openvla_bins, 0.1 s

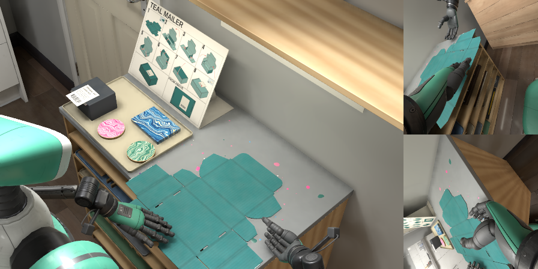R 189 248 1445, -66 -53 53, 37 39 85, 62, tips 15 9 124, 21 86 125, 4 86 125, -12 86 122, -27 89 109. L -191 302 1495, 3 71 70, -100 -2 6, 28, tips 56 -104 74, 26 -139 103, 4 -154 101, -17 -145 97, -39 -120 89. Base. Camera 2083, 1 -71 -70

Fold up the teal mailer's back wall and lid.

128 128 128 128 128 128 165 128 128 128 128 128 128 128 128 128 128 128 128 128 128 128 129 131 131 133 131 124 74 128 128 128 128 128 128 128 128 128 128 128 128 128 128 128 128 128 128
